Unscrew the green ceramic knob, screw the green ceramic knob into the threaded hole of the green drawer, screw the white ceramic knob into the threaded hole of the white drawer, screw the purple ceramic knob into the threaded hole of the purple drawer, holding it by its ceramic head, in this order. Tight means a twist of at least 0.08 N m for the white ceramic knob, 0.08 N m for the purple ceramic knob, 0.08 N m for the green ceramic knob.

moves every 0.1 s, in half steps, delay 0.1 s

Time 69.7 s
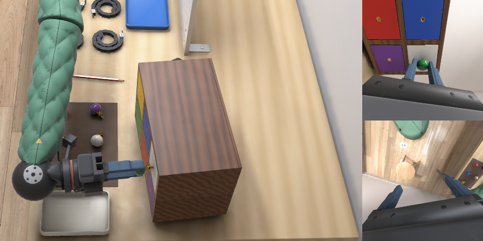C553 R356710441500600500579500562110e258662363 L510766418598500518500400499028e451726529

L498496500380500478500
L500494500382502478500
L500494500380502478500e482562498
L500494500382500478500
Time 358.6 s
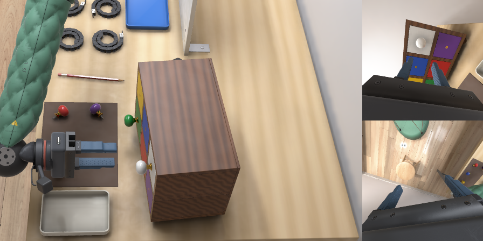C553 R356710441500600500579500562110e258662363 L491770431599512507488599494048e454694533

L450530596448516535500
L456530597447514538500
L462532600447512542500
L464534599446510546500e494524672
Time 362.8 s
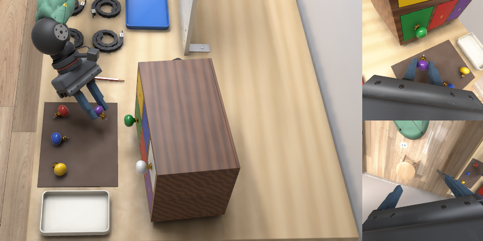C553 R356710441500600500579500562110e257663363 L483793470556570457444494417028e449704613

L524482399475450495500e536516360
L524484399473452495500e528524359
L526486401471454492500e520532361
R495496503 L528490400469454490500e512540358
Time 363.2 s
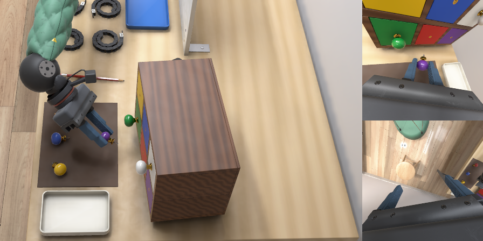C553 R356710441500600500579500562110e258663363 L490790446574560469480475405028e457709580

L530492400465454489500e504542356
L531494404465458489500e497544365
L535496407466460487500e489548363
L540496422470466488500e485544383
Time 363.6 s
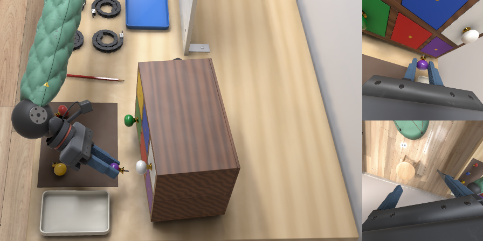C553 R356710441500600500579500562110e258662363 L498790424586548481507452412028e457717553

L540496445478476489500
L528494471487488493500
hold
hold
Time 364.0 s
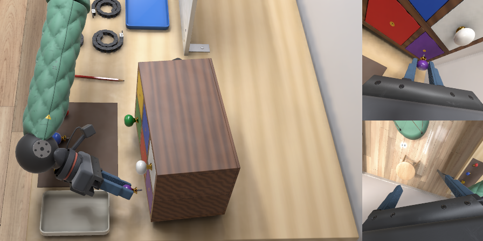C553 R356710441500600500579500562110e258662363 L504790417590542486514443419028e455721543

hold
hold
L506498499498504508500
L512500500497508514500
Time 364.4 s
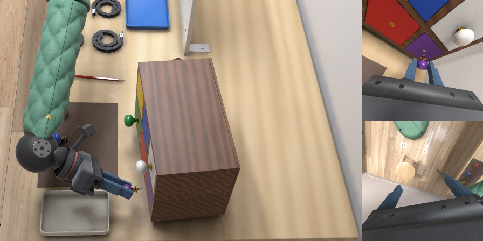C553 R356710441500600500579500562110e258662363 L504790417589543485514443419028e455721544

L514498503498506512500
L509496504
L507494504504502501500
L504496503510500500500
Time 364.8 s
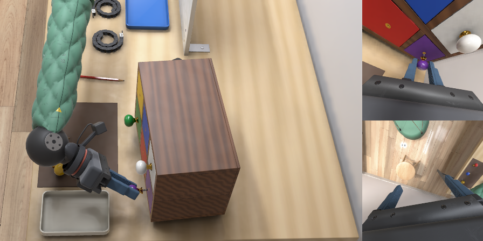C553 R356710441500600500579500562110e258662363 L507790417586548482515444419028e456720546

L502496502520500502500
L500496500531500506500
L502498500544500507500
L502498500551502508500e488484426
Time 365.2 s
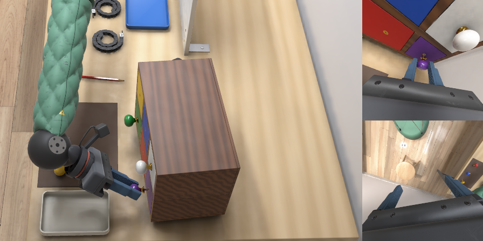C553 R356710441500600500579500562110e258662363 L508790417584553492517459410028e455718543

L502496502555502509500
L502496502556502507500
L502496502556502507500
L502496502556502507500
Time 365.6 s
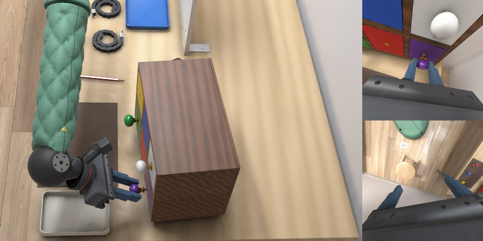C553 R356710441500600500579500562110e258662363 L508790418580558518519504402028e452713527

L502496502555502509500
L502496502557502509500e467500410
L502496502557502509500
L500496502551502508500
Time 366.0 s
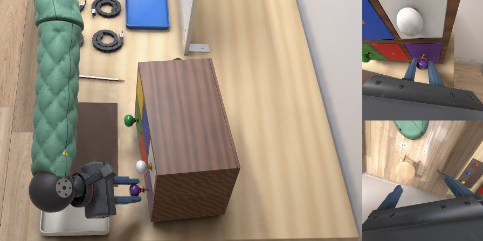C553 R356710441500600500579500562110e258662363 L508790418576553538517540410028e449711516

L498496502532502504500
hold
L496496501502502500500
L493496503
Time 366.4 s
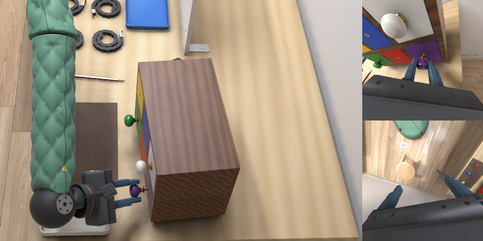C553 R356710441500600500579500562110e258662363 L508790418575547547515557419028e445711507

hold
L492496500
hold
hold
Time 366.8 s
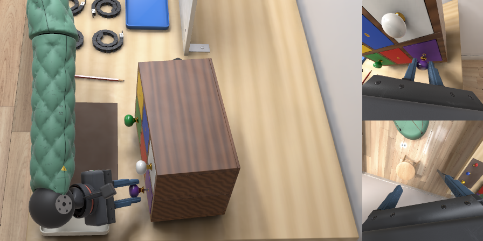C553 R356710441500600500579500562110e258662363 L507790418575546547515557419028e445711507

hold
L496496501526512503500
L496496499550522504500
L496496499560530506500
L498496498558532507500
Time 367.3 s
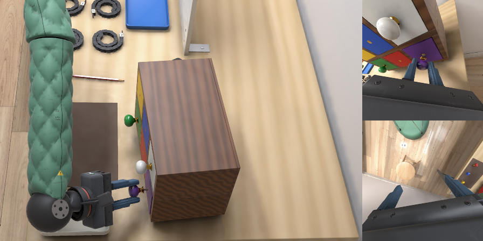C553 R356710441500600500579500562110e258662363 L507790418579537549507574434028e443711503

L500496500557536509500
L500496500555540513500e493482482
L500496500552544516500e505486505
L500496498553546521500e513494527
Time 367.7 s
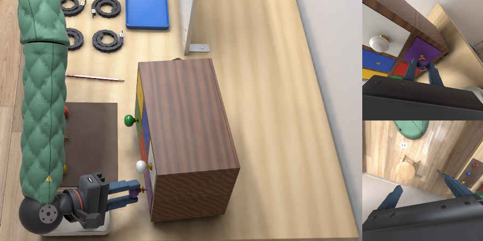C553 R356710441500600500579500562110e258662363 L508790418589524538487595470028e444705504

L500498500548546524500
L500498500550546526500
L500498500564540525500
L500496502568530518510
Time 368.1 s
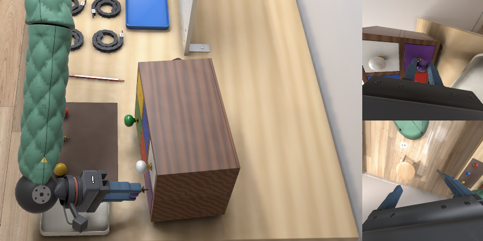C553 R356710441500600500579500562110e258662363 L508790417594530517467593515028e447698511

L498494500506504501508
L498494500433478487500
L499496504398464482500e505556515
L499494504387462482500
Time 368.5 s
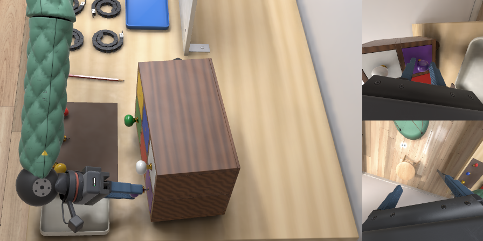C553 R356710441500600500579500562110e258662363 L508790417594531516468595503036e449701514

L498492502388462480500
L495494503388462480500
L496496501390464480500e499560514
L498498502388464480500
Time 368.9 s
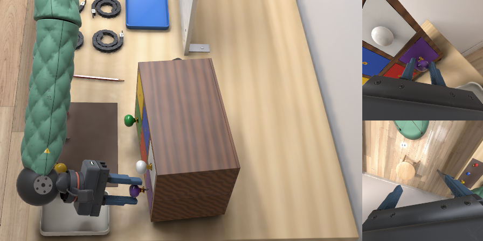C553 R356710441500600500579500562110e258662363 L508790417593531516487573433036e450709520

L498498502388464480500
L497498504388462480500e493564505
L496496501388462480500
L496496501390464480500
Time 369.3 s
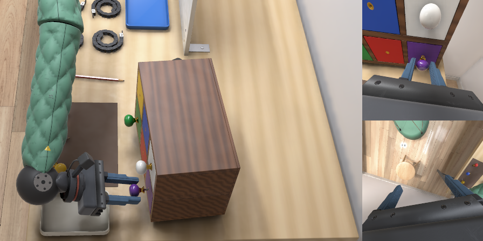C553 R356710441500600500579500562110e258662363 L508790418594531516520490403036e451723526

L496498501388464480500e489564504
L496498499388462480500
L496496499390464480500
L496496499388462480500e482560500
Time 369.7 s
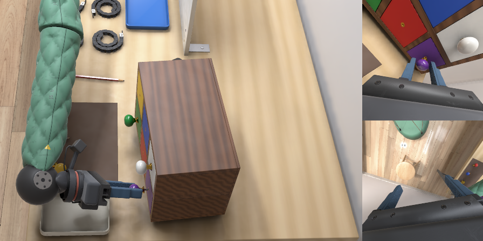C553 R356710441500600500579500562110e258662363 L508790418594532516535420451036e449735531

L496498499390464480500
L496498499394466481500
L496498501417472485500e481546492
L496496499445482489490
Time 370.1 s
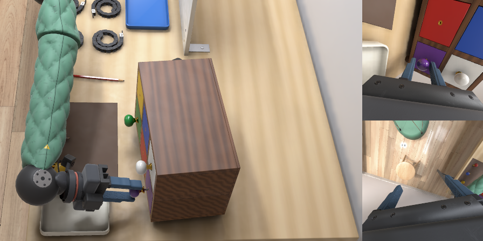C553 R356710441500600500579500562110e258662363 L508790418594532516526408530036e447746533

L496494499489496496500
L498496502530510504500
L498496502571524512500
L498496500598532518500e507456473
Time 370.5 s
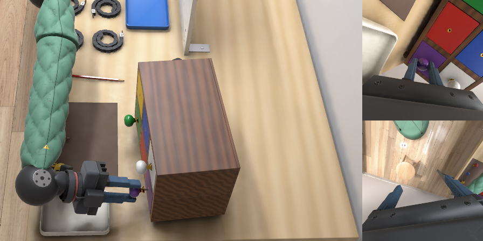C553 R356710441500600500579500562110e258662363 L508790417594531516525408529028e447744532

L498496500611536518497
L498496500611538518500e506450469
L498496500611538518500
L498496500613538518500
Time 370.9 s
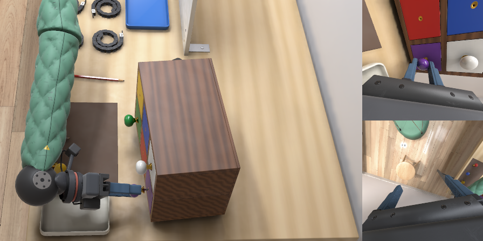C553 R356710441500600500579500562110e258662363 L508790417594531516535422448028e450732529

L498494500613536518500e499452463
L498494500613538518500
L498494500611538518500
L500494500613538518500e494454458
